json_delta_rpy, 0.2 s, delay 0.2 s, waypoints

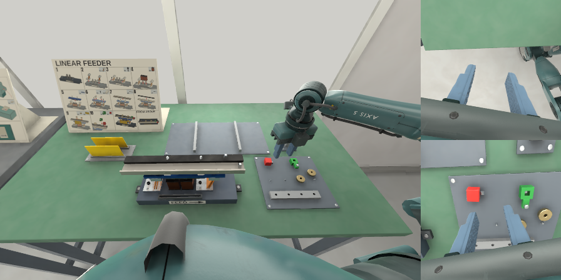R 405 -322 80, -1 0 -100, 1 -100 0, 38. L 329 413 233, 1 0 -100, -43 -90 -1, 45. Base. Head -11 45. Camera 109 -16 492, 69 -14 -71, -19 -98 0

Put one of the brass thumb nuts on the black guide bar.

{"right": {"position": {"x": -0.1, "y": 0.2, "z": -0.9}, "rotation": {"roll": -0.3, "pitch": -0.1, "yaw": 0.7}}, "left": {"position": {"x": -0.2, "y": 0.1, "z": 0.0}, "rotation": {"roll": -0.2, "pitch": -0.1, "yaw": -0.6}}, "base": {"forward": -2.8, "left": 18.3, "turn_left": -9.7}, "head": {"pan": 0.2, "tilt": -0.2}}
